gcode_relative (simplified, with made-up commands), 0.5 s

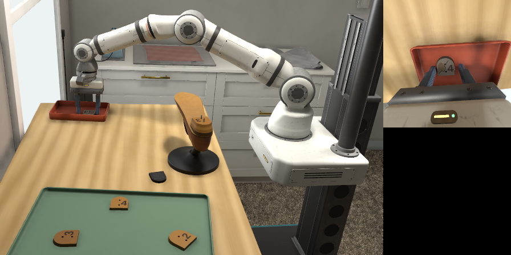R 753 -203 18, 0 -1 -100, 100 -10 1, 57. Base. Camera 637 1257 653, -17 -89 -43, -99 15 7

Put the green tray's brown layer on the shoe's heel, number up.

G91 G1 X-8.8 Y42.6 Z42.8 A0.0 B0.0 C0.0 S54.9
